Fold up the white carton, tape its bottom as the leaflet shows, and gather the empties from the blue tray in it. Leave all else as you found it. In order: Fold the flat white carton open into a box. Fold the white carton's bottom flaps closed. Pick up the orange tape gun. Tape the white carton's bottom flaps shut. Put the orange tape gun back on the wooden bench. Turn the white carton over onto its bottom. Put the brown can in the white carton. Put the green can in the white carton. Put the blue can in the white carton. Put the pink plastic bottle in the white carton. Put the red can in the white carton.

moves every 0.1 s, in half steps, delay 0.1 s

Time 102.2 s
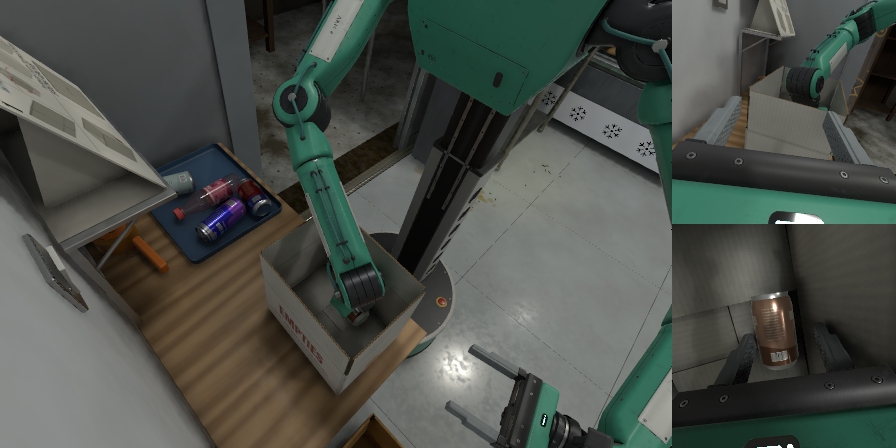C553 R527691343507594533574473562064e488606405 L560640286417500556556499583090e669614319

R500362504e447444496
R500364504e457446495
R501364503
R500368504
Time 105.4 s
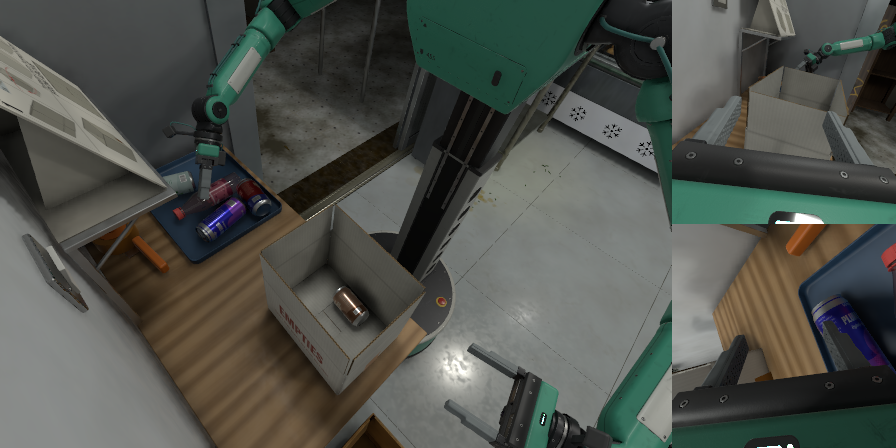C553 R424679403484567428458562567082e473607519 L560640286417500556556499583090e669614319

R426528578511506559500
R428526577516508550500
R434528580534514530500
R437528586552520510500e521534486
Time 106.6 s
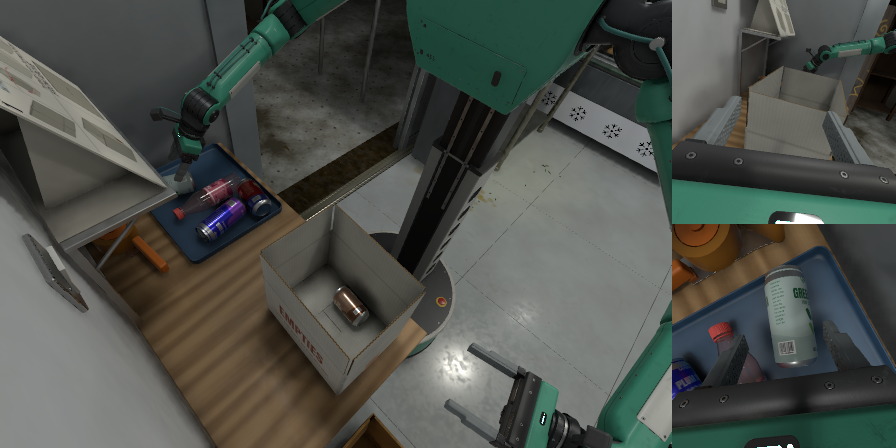C553 R397691436452585478458500591082e478613518 L560640287417500556556499583090e669614319

hold
hold
R504498500
hold
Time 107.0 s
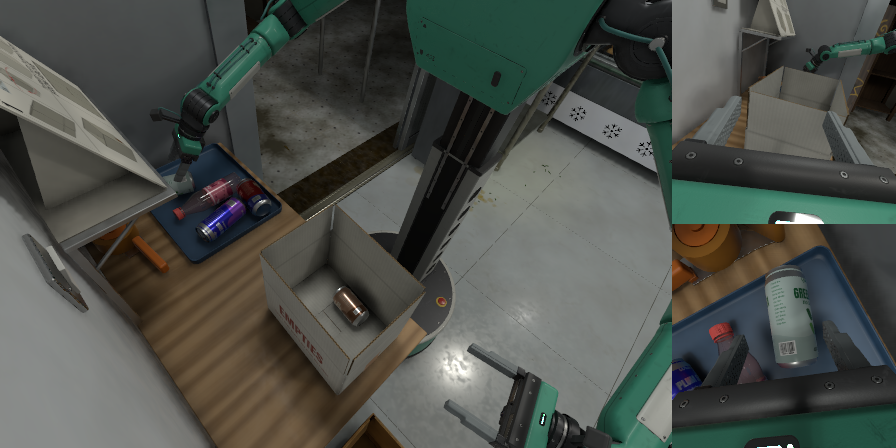C553 R397691436452585478458500591082e478613518 L560640286417500556556499583090e669614319

hold
hold
R482530499
R467562498
R468568496500498500500
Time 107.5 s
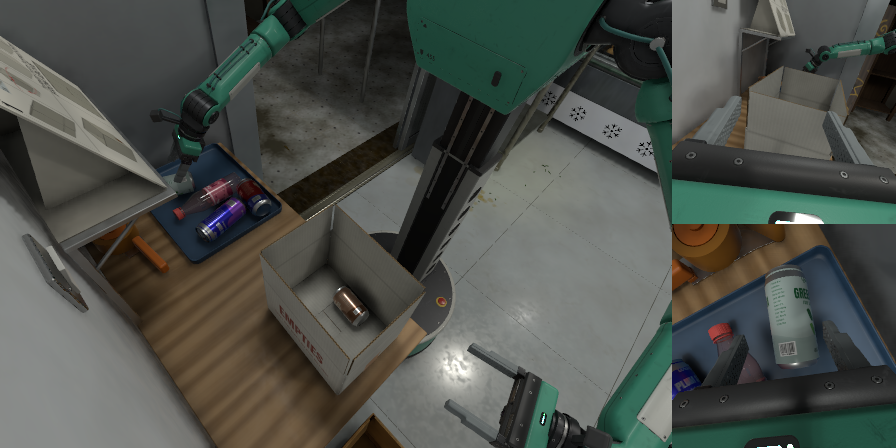C553 R395696436452585478458500591082e477616513 L560640286417500556556499583090e669614319

R479562497e502528451
R488556500
R499550502
R502528501
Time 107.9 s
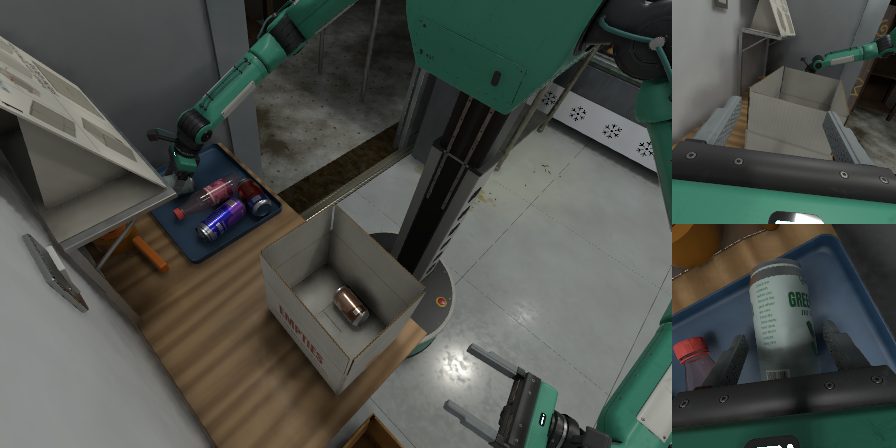C553 R391708435452585477457500590082e477620506 L560640286417500556556499583090e669614319

hold
hold
R501498503500500500497
hold
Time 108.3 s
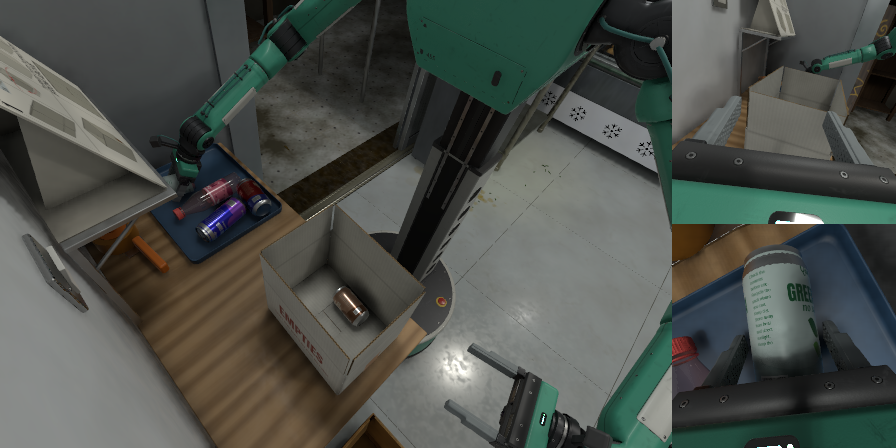C553 R391712435452585477457500590082e478621504 L560640286417500556556499583090e669614319

hold
R501498503500500500497
hold
R502498501500500500497
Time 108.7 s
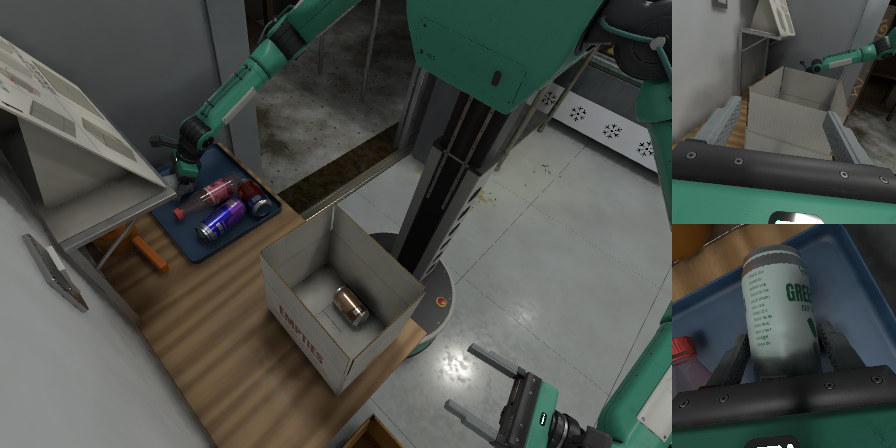C553 R391712435452585477457500590076e478621504 L560640286417500556556499583090e669614319

hold
R502498501500500500497
hold
R502498501500500500497
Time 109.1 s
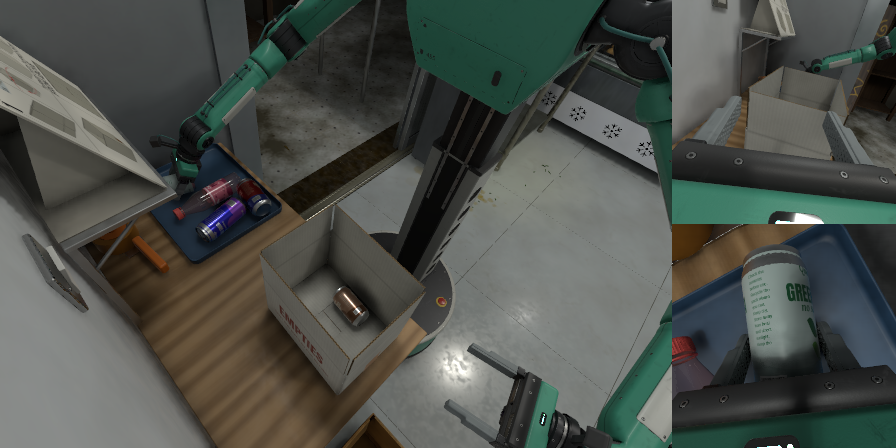C553 R391712435452585477457500590070e478621504 L560640286417500556556499583090e669614319

hold
R502498501500500500497
hold
R502498501499500502497
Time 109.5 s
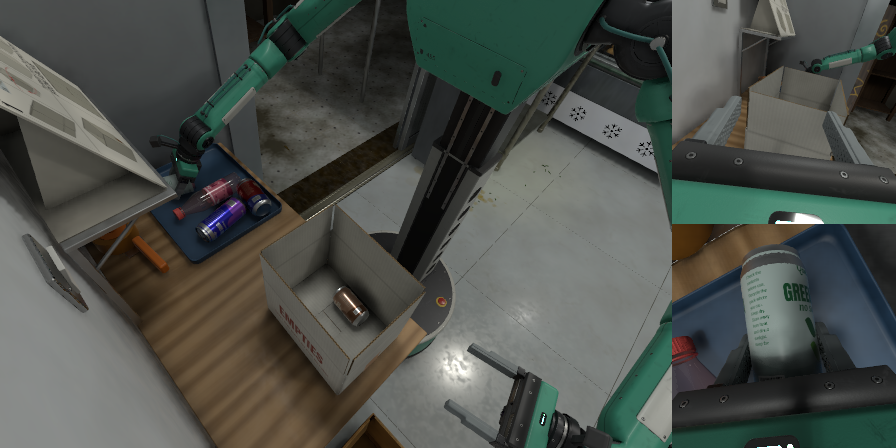C553 R391712435452585478457500590064e478621504 L560640286417500556556499583090e669614319

hold
hold
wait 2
R508458507
R516418509
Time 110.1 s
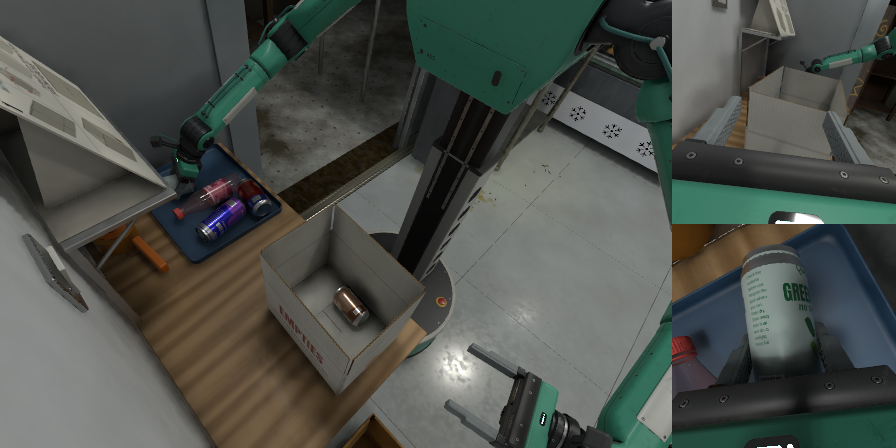C553 R391712435452585477457500590062e478622504 L560640286417500556556499583090e669614319

R519406506e498468554
R523416499502502505500
R531434481505502516500
R540454460505502528500
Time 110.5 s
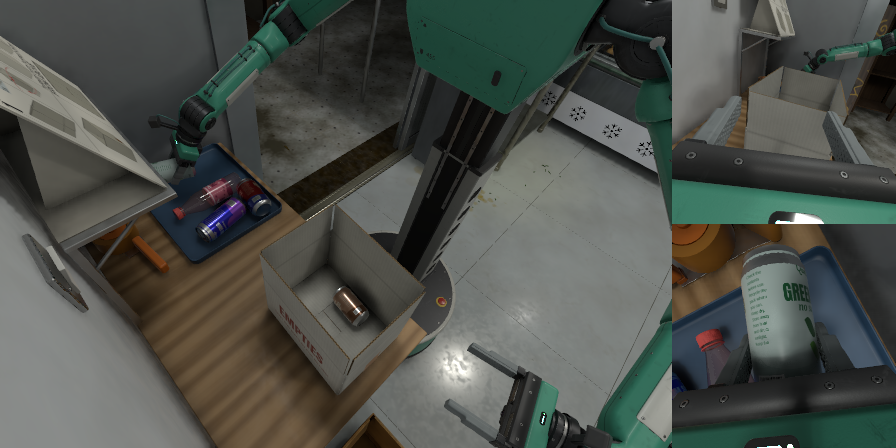C553 R395694436450584478457498590062e478615515 L560640287417500556556499583090e669614319

R547464451502500533500
R547466451498498538500
R549468452491492541500e566550493
R554468447484484542500
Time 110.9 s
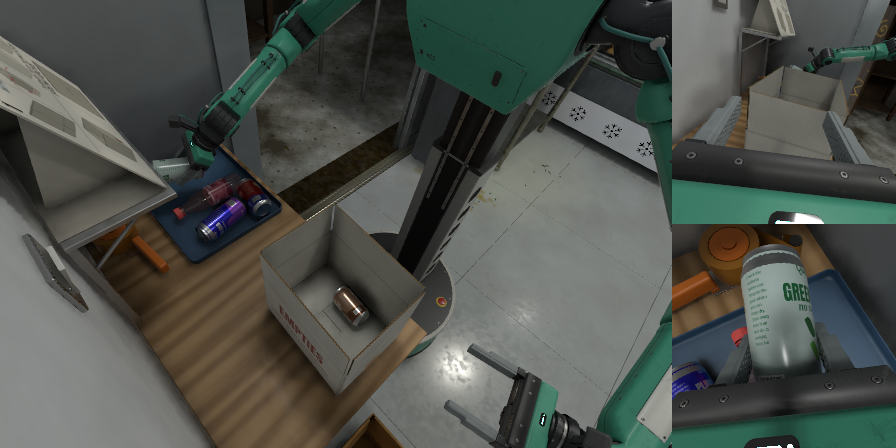C553 R404686426432571480459486590062e486622515 L560640286417500556556499583090e669614319

R557468447478474536500
R560468444473462529500
R562470445471452520500
R562468445472444514500
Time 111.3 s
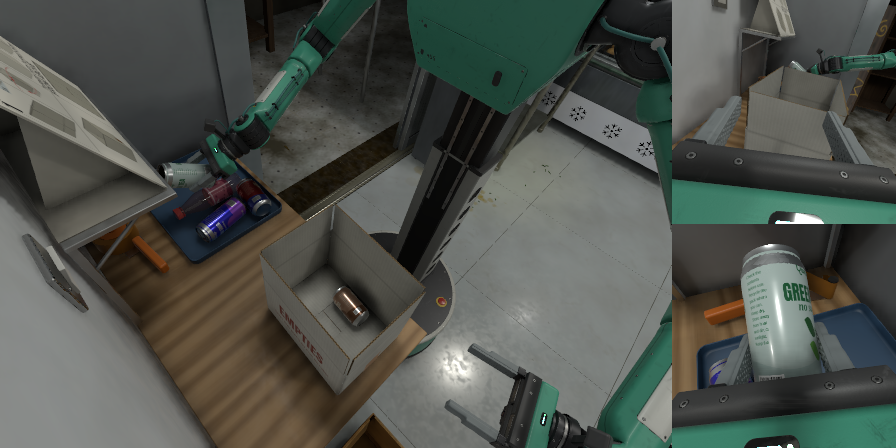C553 R416679414423546457446487583062e500628518 L560640286417500556556499583090e669614319

R564468450476440507500
R562466457478436502500
R562466461479434500500
R566466463482432499500
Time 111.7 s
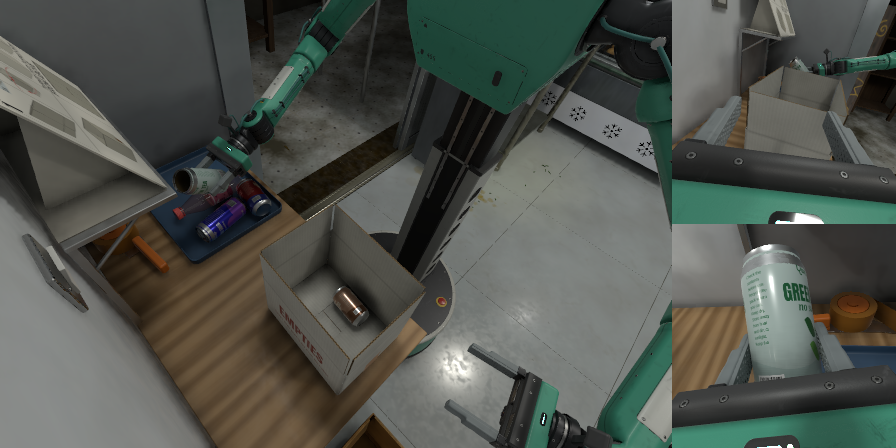C553 R431671402452529417413497549062e501625524 L560640286417500556556499583090e669614319

R567466466488432500500e436464500
R567464468496432503500e415452492
R566462470501432503500e411450483
R571462470505432503500e412452470
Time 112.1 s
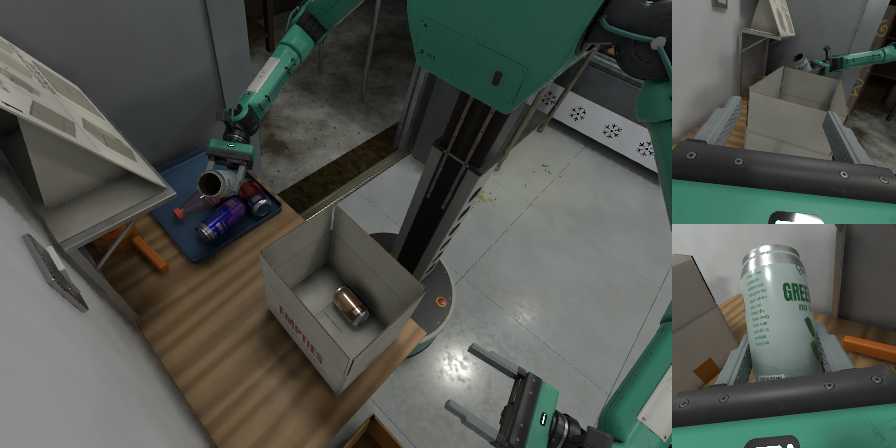C553 R444664395492523403400499508062e490619524 L560640286417500556556499583090e669614319

R575460468511434504500e408450459
R576458464518436505500
R579454459525440509500
R585450453532442513500
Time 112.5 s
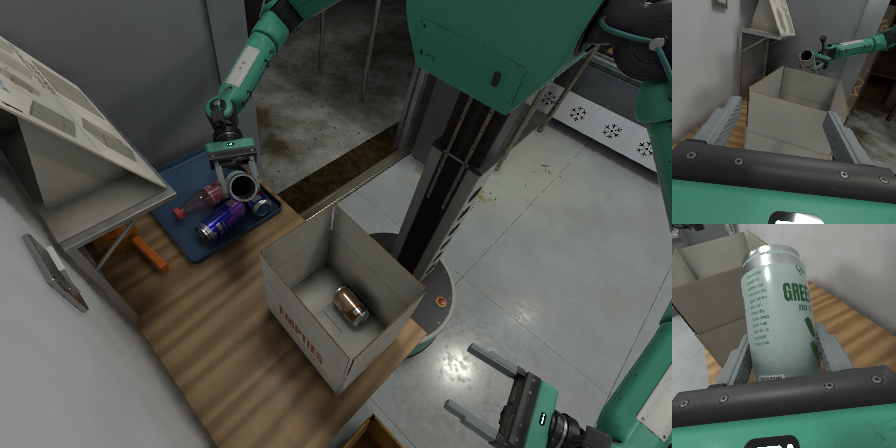C553 R462655385542533415411498455062e467606513 L560640286417500556556499583090e669615319

R588450443537450516500
R587450436538458518500
R587452432537468520500
R588458430538478523500
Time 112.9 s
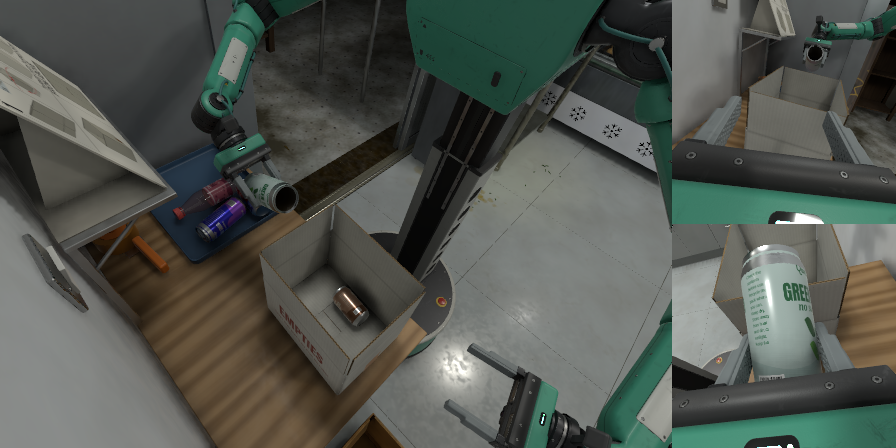C553 R479646374561555443430504429062e456600497 L560640286417500556556499583090e669614319

R590466426538486523500
R593476425536492522500
R595486426536498522500
R595490426536500522500
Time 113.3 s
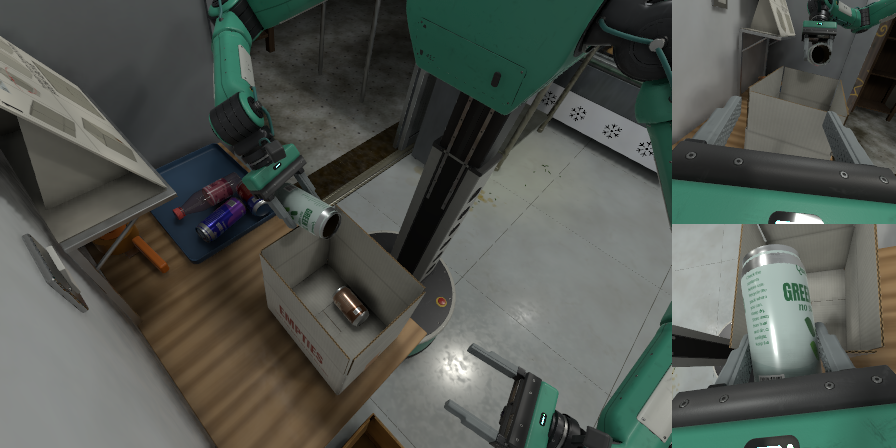C553 R498639357556577470438515423062e450596465 L560640286417500556556499583090e669614319

R598490428536504522500
R599494436536510522500
R589508446531512519500
R571528457525510516500
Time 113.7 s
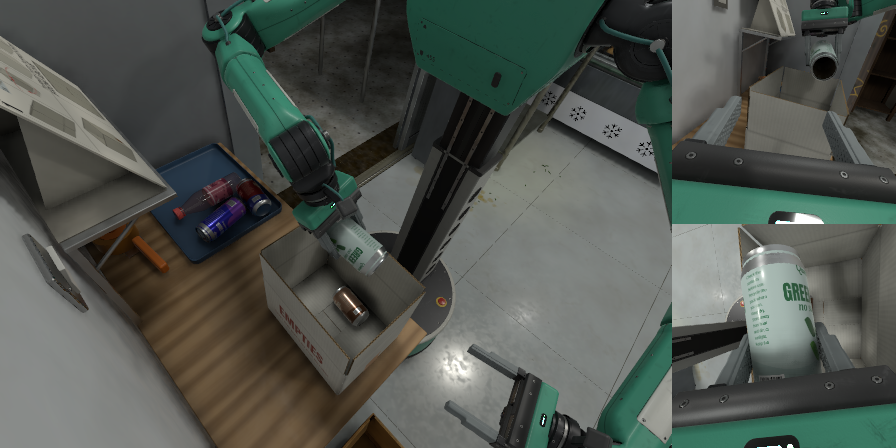C553 R520638341542591492432525431062e457592430 L560640286417500556556499583090e669614319

R540566476515506510500
R515600494
R503618504500500500500
R498620504
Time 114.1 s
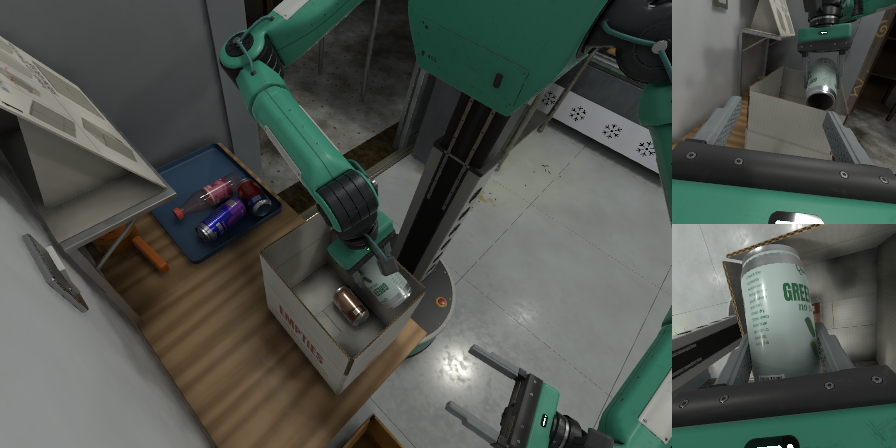C553 R530652334534594502427528437062e468595416 L560640286417500556556499583090e669614319

R501622503
R502622501
R501610503
R500596504
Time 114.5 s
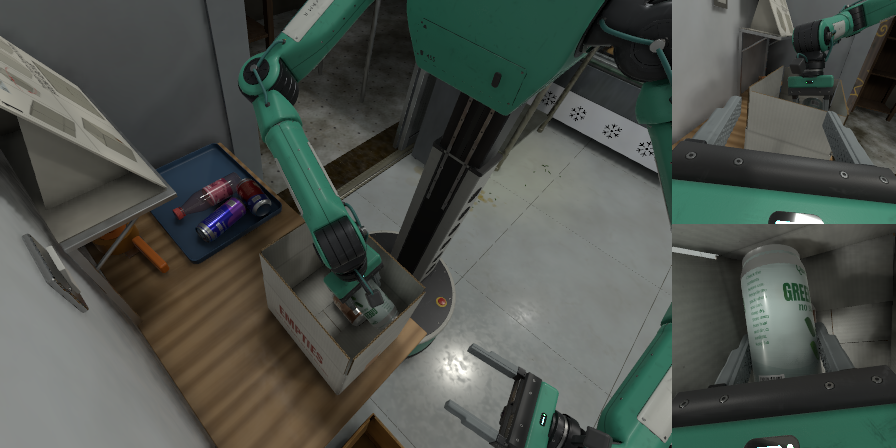C553 R530679334534594503427528437062e476606416 L560640286417500556556499583090e669614319

R496576507
R496554507
R497530505
R498508504497500501513
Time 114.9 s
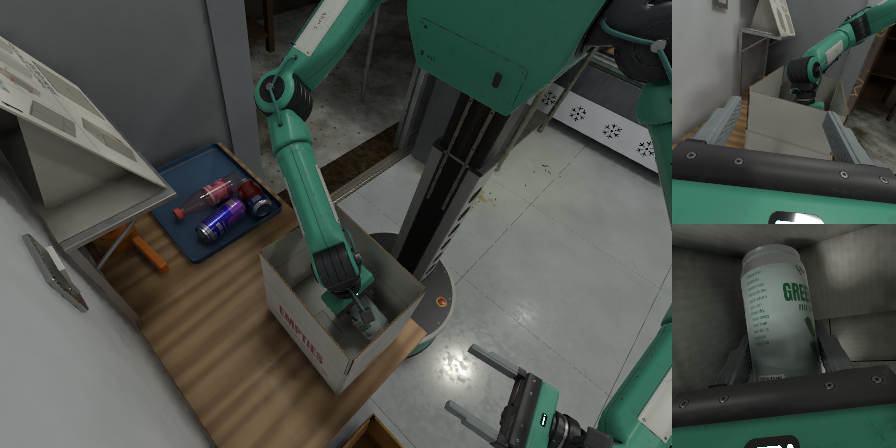C553 R530696335534594503427528437062e482612416 L560640286417500556556499583090e669614319

hold
R501498503500500500500
hold
hold
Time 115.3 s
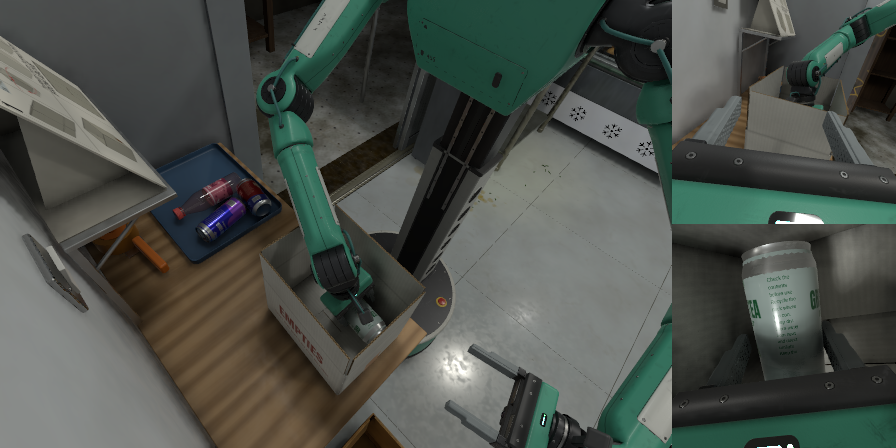C553 R530698335534594502427528437075e483613417 L560640286417500556556499583090e669614319

hold
hold
hold
R498496504
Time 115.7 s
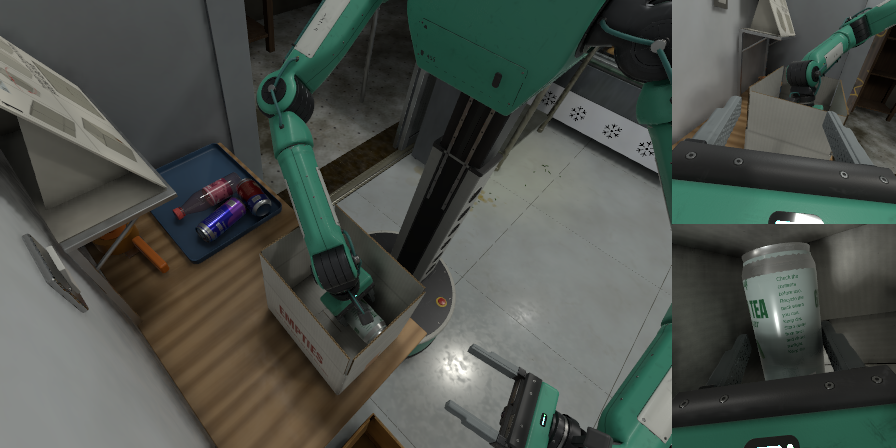C553 R530698335534594502427528437075e483613417 L560640286417500556556499583090e669614319

hold
R500498504
hold
hold
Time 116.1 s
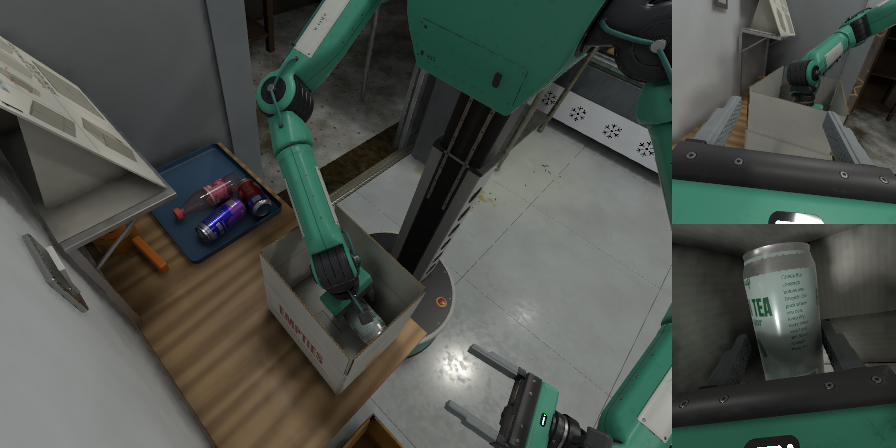C553 R529697335534594502427528437075e483613417 L560640286417500556556499583090e669614319

hold
R501440503
R500382504
R498360504
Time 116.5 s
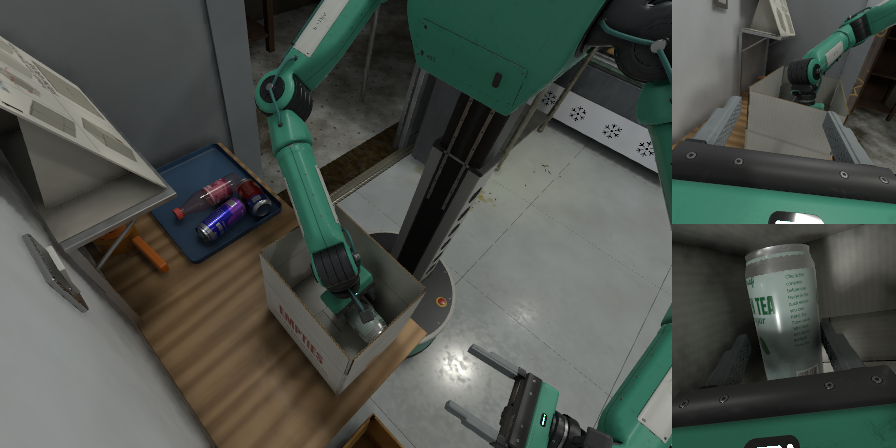C553 R529689335534594502427527437075e477608418 L560640286417500556556499583090e669614319

R498360504
R501360503
R501362503
R494376503496502495500
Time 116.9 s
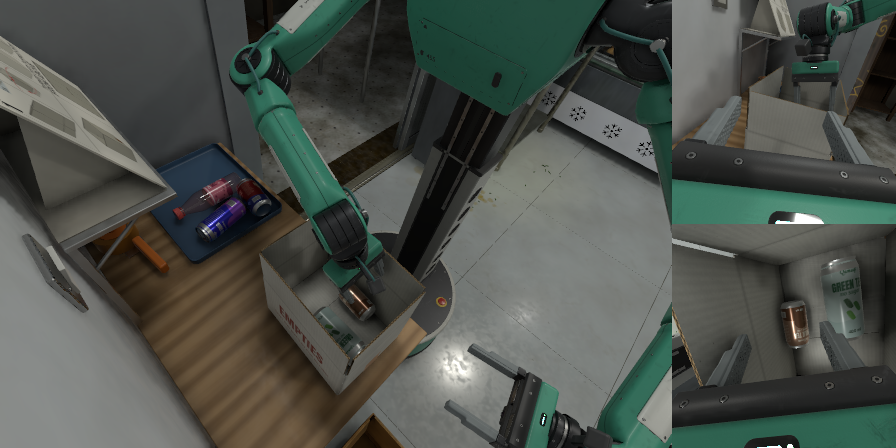C553 R529663335534594501427527437075e470599417 L560640286417500556556499583090e669614319

R481392506486508488500
R460424510470516475500
R440454513456522467503
R427476522449528468500
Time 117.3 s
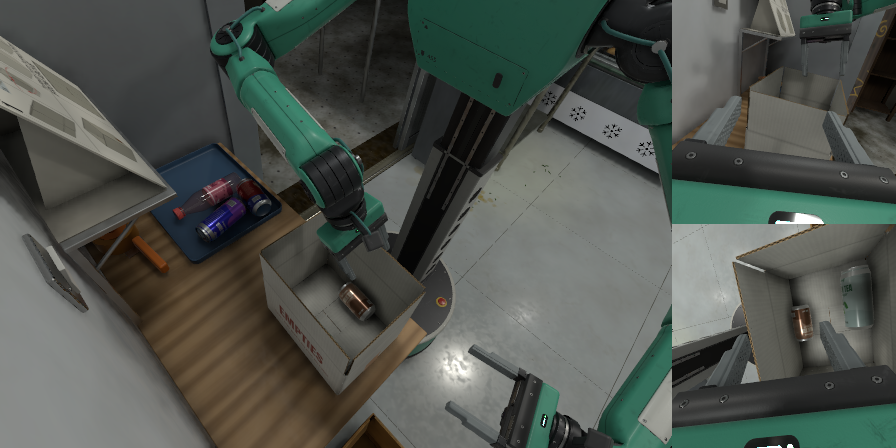C553 R525640335542590488426527439075e460593426 L560640286417500556556499583090e669614319

R420486525446532473500
R416494529444538481500
R413500534448542487500
R404504546451548494500
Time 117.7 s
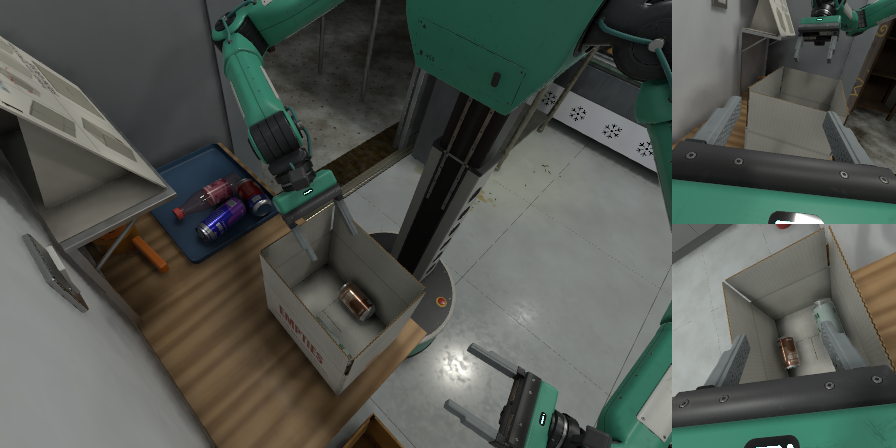C553 R508637340549568445417519448078e454603459 L560640286417500556556499583090e669614319

R395510559455552498500
R394522570464552499500
R394538577476552498500
R405562578490546497500
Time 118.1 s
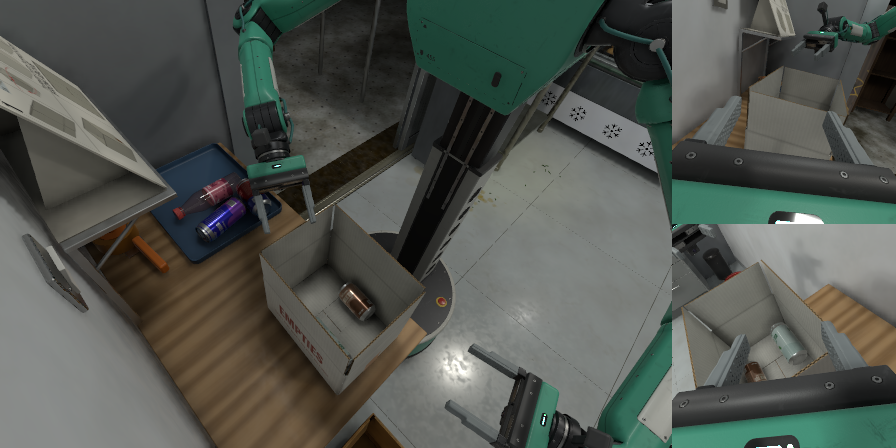C553 R483641354520543412402509482078e464611498 L560640286417500556556499583090e669614319

R419584574504538497500
R423598579517536498500
R425598582528536495500
R424596589536536492500e544516533
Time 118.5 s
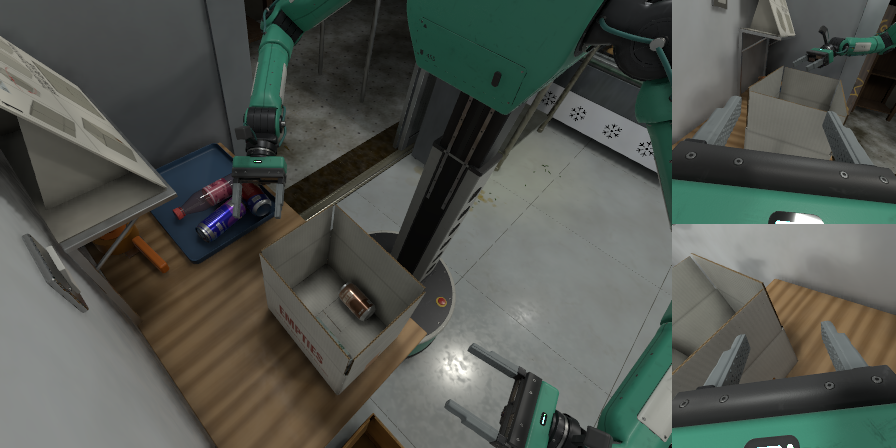C553 R467656368498546411401510508078e475616509 L560640286417500556556499583090e669614319

R425596596543534492500e526506523
R427594601550536491500e514504512
R429592605554536489500
R432586609557536488500
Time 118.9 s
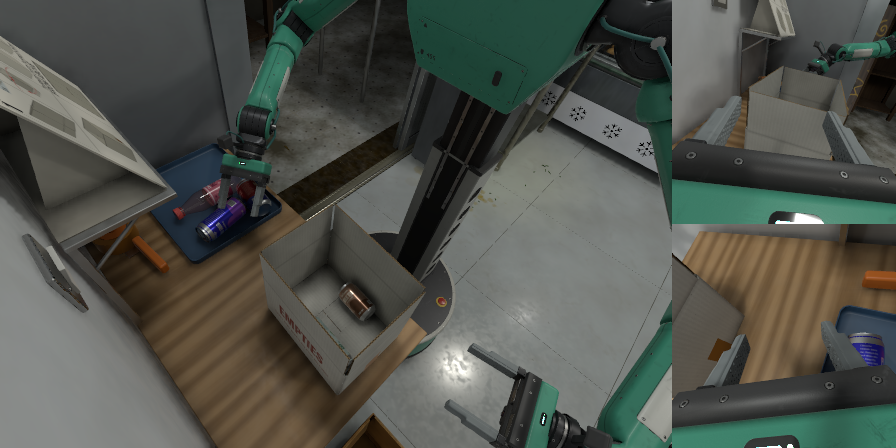C553 R449678391480574436409509540078e481618515 L560640286417500556556499583090e669614319

R441576604554532489500
R465544568536520492500
R489514524
hold
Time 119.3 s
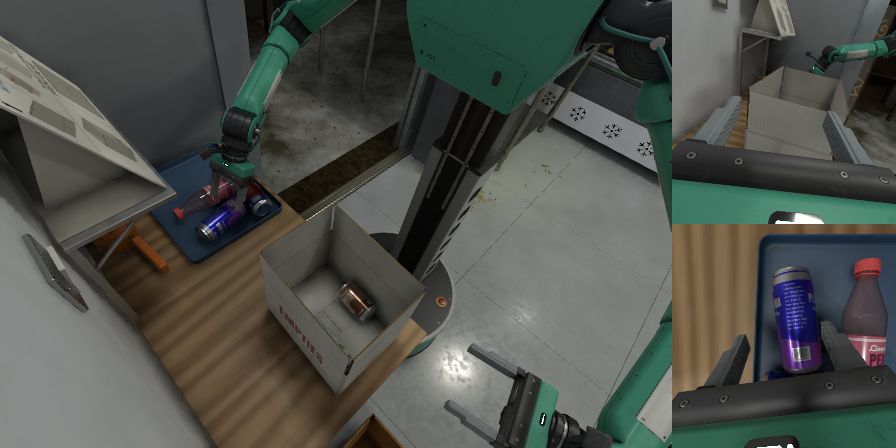C553 R439691408477591465418501557078e479618513 L560640286417500556556499583090e669614319

hold
hold
hold
R502500501
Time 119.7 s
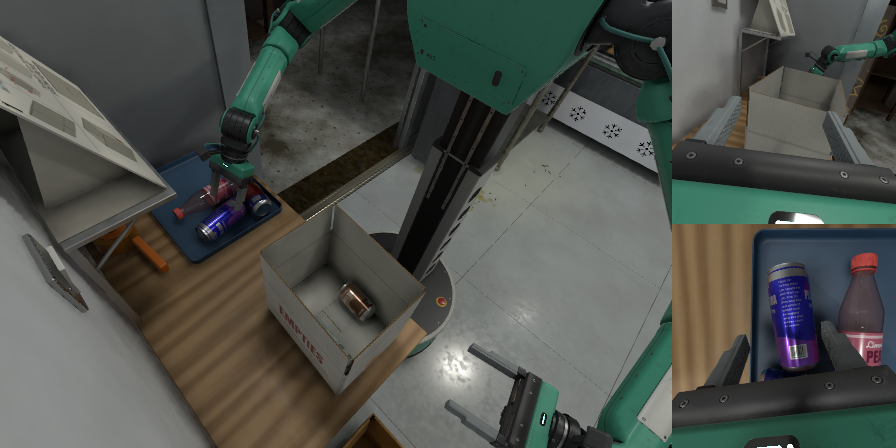C553 R439691408477591466418500557078e479618513 L560640286417500556556499583090e669614319

R502502501
R502500501
hold
hold
hold
